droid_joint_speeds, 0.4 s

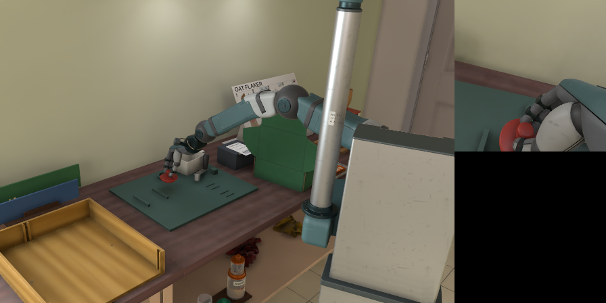R joints -74 68 57 13 34, 250 760 879, -27 25 -93, 68 74 0, 17, tips 15 29 124, 22 62 125, 4 60 125. Torso joints 666. Base. Camera -1057 52 1613, 86 32 -40, 37 -93 5

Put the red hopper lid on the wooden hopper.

[0.08, -0.39, 0.17, 0.21, 0.00, 0.98, 0.000, 0.000, 0.000, 0.000, 0.000, 0.000, 0.000, 0.000, 0.000, 0.000, 0.000, 0.000, 0.000]
